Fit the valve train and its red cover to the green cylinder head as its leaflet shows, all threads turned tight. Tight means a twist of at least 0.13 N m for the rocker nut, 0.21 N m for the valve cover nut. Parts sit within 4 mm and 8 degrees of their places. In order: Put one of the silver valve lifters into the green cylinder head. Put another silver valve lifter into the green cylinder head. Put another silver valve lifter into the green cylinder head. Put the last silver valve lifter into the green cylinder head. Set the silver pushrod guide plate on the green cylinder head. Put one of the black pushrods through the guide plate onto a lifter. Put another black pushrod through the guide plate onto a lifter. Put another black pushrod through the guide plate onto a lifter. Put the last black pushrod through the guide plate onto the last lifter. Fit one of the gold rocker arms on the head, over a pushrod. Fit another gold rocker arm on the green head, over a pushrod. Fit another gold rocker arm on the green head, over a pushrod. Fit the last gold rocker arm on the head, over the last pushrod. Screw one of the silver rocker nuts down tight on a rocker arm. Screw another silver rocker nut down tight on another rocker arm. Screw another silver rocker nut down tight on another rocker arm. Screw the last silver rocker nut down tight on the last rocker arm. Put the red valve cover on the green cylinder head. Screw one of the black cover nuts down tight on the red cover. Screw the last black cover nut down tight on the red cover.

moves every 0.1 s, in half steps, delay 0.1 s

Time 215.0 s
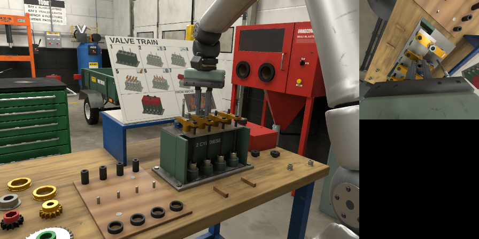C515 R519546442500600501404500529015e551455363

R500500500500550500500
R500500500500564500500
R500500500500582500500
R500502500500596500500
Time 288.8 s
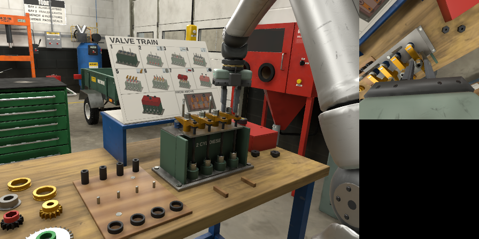C515 R542546457500600501599500517025e550460371

R500500500500396500500
R500500500500396500500
R500500500500398497500
R500500500501398498500
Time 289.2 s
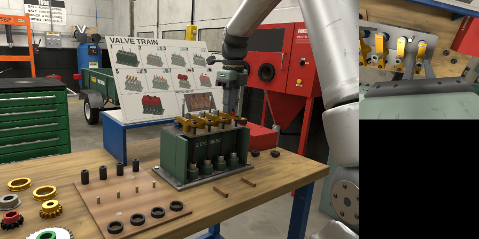C515 R542547457500600500557500582025e554459372

R500500500500398500500
R500500500498396499500
R500500500498396499500
R500500500500398500500
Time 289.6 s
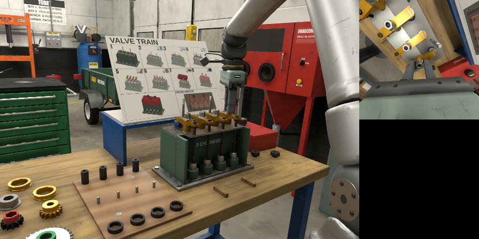C515 R542547457501600500481500598025e558459373

R500500500500398500500
R498500499500396500500
R500500500500404500500
R500500500500436500500
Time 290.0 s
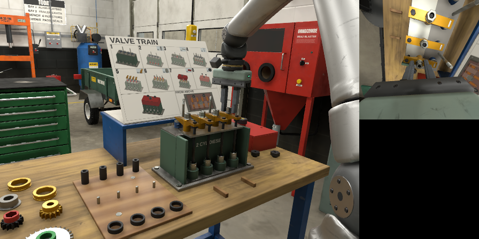C515 R542546457500600500417500556025e563460374

R500500500500470500500
R500500500500490500500
hold
hold
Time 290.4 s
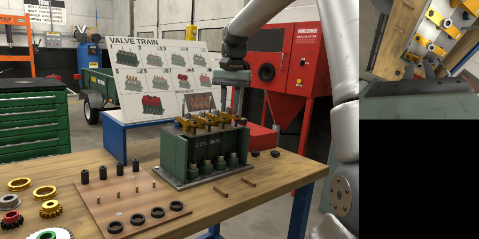C515 R542546457500600501407500536025e564460374

R500500500500500500474
hold
hold
hold
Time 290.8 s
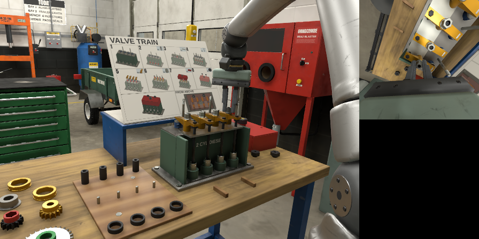C515 R542546457500600501407500536015e564460374

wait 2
R500500500500544500500
R500500500500590500500
R500500500500602500500
R501500498500602500500
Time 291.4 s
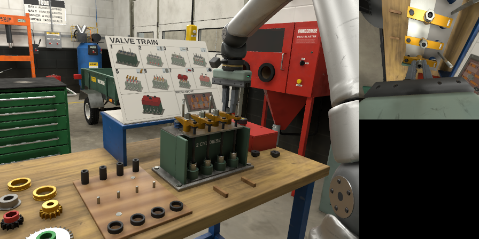C515 R542546457501600500431500572015e562460374

R501500498502604501500
R501500498502604501500
R501500498500604500500
R501500498500602500500
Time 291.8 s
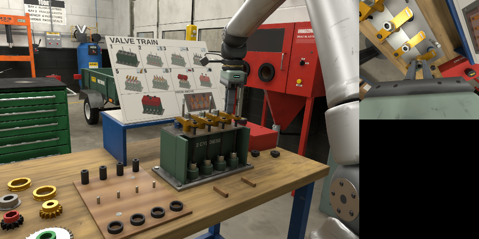C515 R542547458500600501503499600015e558459373

R501500498500602500500
R501500498500604500500
R502500497500604500500
R502500497502604501500
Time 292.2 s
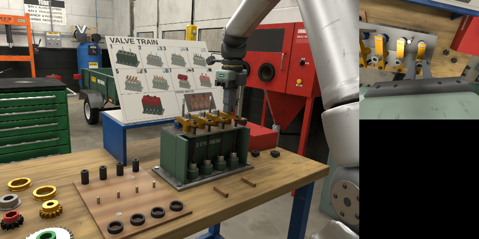C515 R542547458501600500574499568015e554460372

R502500497502602501500
R502500497499602502500
R502500497499604502500
R501500496500604500500
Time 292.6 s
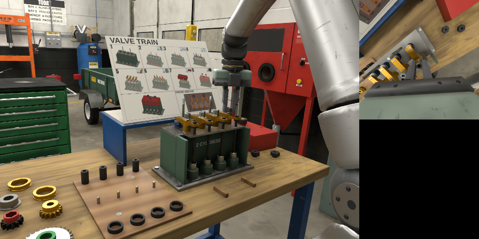C515 R542547458500600501600500495015e550460371

R501500496500602500500
R501500496499602502500
R500500497499604502500
R500500497500604500500
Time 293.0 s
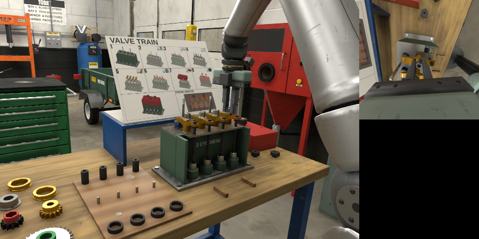C515 R542547458500600501566500425015e545460371

R500500497500602500500
R500500497500602500500
R500500497500604500500e470508497
R500500497502604501500
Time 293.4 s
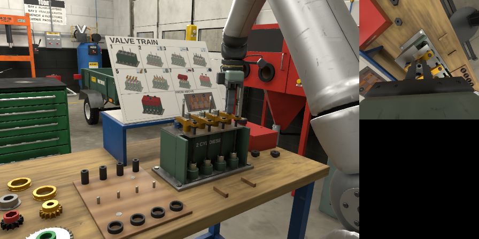C515 R542547457501600500492500400015e540461371

R500500497502602501500
R500500497500596500500
R500500497500566500500
R498500499500530500510
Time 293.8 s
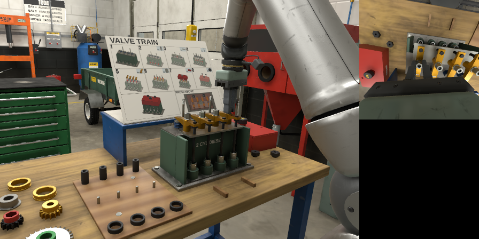C515 R542547457500600500427501431015e534463370

R498500499500510500500
R500500500500494500500
R502500501500454500500
R500500500500414500500
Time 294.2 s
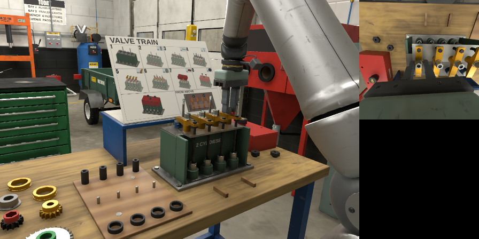C515 R542547457501600500427501432025e533464370

R501500498500396500500
R501500498500392500500
R502500501500392500500
R500500500498394499500
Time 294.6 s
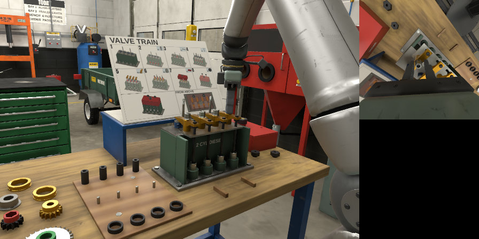C515 R542547457500600501497501400025e539462370

R499500502498394499500
R500500500500392500500
R500500500500392500500
R500500500500394500500
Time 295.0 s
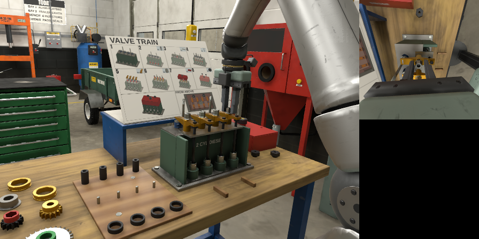C515 R542547457500600501572500430025e544460371

R500500500500394500500
R500500500498392499500
R500500500498394499500
R500500500500394500500
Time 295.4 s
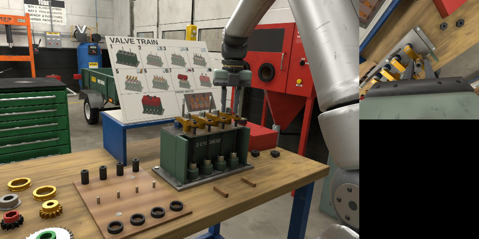C515 R542547457500600500600499506025e549460371

R500500500500394500500
R500500500500392500500
R500500500500392500500
R500498500500394500500
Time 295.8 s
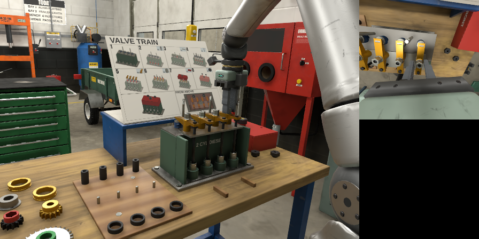C515 R542547457500600500563500577025e554459372

R499500502500394500500
R500502500500400500500
R500500500500432500500
R500500500500470500500
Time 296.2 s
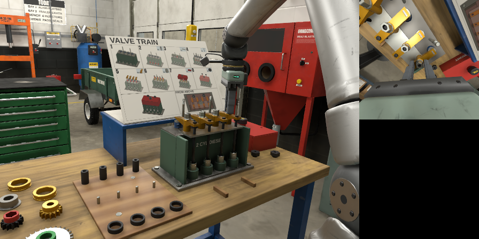C515 R542547457500600500493500600025e558459373

R500500500500490500500
hold
hold
R500500500500502500474
hold
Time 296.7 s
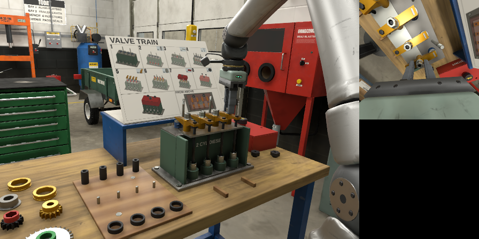C515 R542547457500600500484500599025e559460373

hold
hold
R500500497500506500500
R500500497500544500500
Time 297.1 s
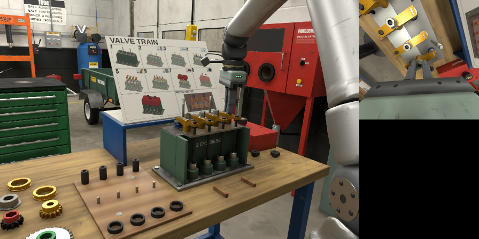C515 R542547458500600500486500599015e559460373

R501500498500586500500
R501500498500604500500
R501500498500606500500
R501500498500606500500
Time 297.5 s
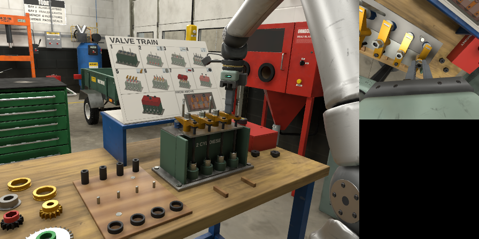C515 R542547457500600500547500588015e556459372

R501500498500608500500
R501500498500608500500
R501500498500606500500
R501500498500606500500
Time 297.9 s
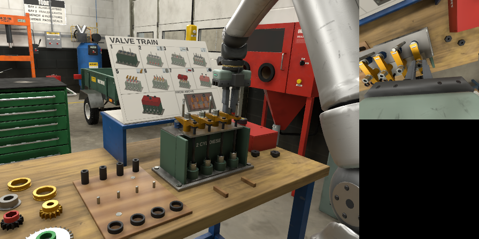C515 R542547457500600500596500526015e551460372

R501500498500608500500
R501500498500608500500
R501500498502606501500
R501500498502606501500
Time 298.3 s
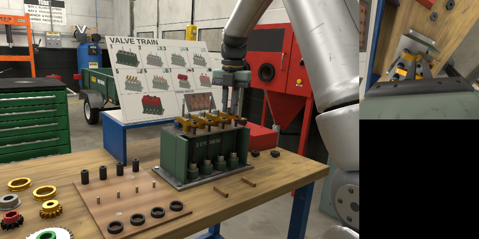C515 R542547457500600500585500448015e547460371

R501500498500606500500
R501500498500606500500
R501500498500604500500
R501500498500590500500
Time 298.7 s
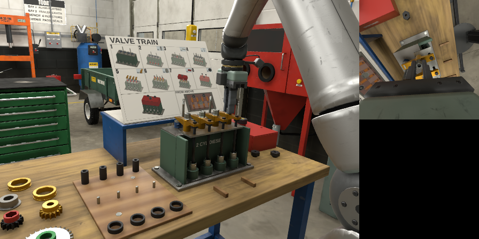C515 R542547457500600500521500402015e542461371

R501500498500572500500
R501500498500542500500
hold
R501500498500504500500
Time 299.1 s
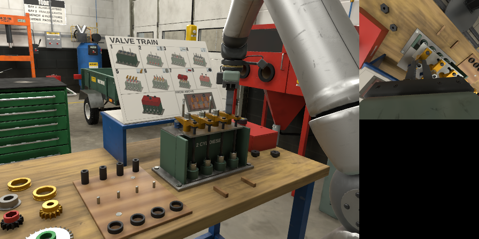C515 R542547458500600500478500402015e539462371

hold
R501500498500502500510
hold
hold
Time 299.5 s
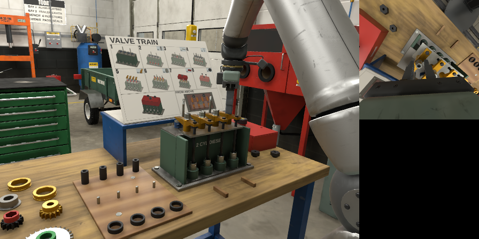C515 R542547457500600500477500403025e538462371

hold
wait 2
R502480501
R506460509500494500504
R514464534506474499500
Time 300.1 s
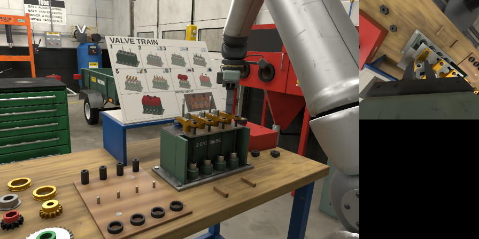C515 R542545457500600500477500403025e539462370

R527480561511454499504
R534488574512442497500
R535492580514438495505
R535500580515438494500
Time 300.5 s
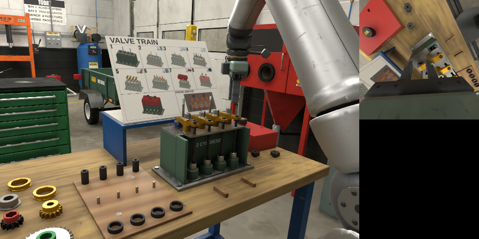C515 R547539469501600507508507401034e542464376

R535506577515438494504
R533512576514438491500
R533522576516438489505
R533532576515438487500
